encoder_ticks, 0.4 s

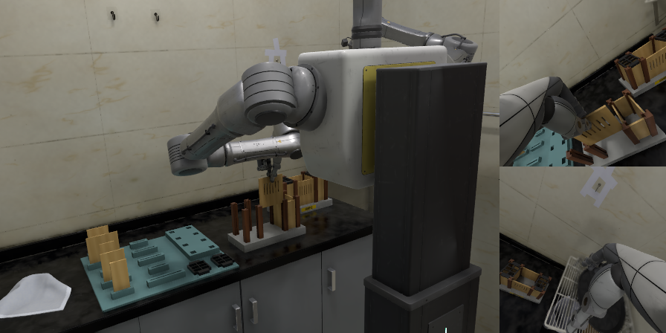R joints 58 88 -34 87 -99 77 -158, 634 -480 532, 0 0 -100, 99 -14 0, 104, tips 9 -10 133, 25 112 135, 7 113 135, -11 113 131. L joints 61 22 -81 115 19 -101 103, 556 -62 243, 10 -1 -99, -99 -6 -10, 0, tips 17 -43 134, 18 -56 136, 7 -49 68, -11 -47 60. Torso joints 796. Base. Camera -608 692 647, 84 -48 -25, -51 -86 -5
2710,3046,1664,3032,923,2920,254,104,9,-10,133,25,112,135,7,113,135,-11,113,131,2740,2298,1129,3361,2267,899,3217,0,17,-43,134,18,-56,136,7,-49,68,-11,-47,60,796,0,0,2048

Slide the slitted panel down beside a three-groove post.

2710,3046,1664,3032,923,2920,254,104,9,-10,133,25,112,135,7,113,135,-11,113,131,2731,2297,1122,3351,2256,911,3218,0,20,-70,122,23,-28,122,7,-48,67,-11,-47,60,796,0,0,2048
